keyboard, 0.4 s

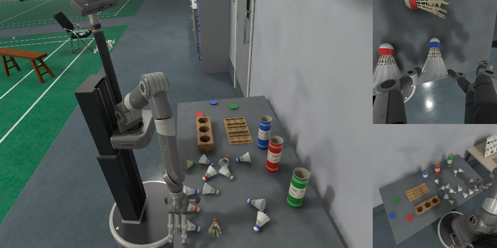R -120 1087 678, 5 97 -22, -18 -21 -96, 59, tips 0 -44 176, 30 109 170, 0 39 178, -30 108 169. Base. Camera 1133, -6 59 80, 100 9 0

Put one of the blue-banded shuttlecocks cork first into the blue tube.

> d31 r57 w32 i8 e9 j1 x15 index 0 -1 1 ring 0 -1 1
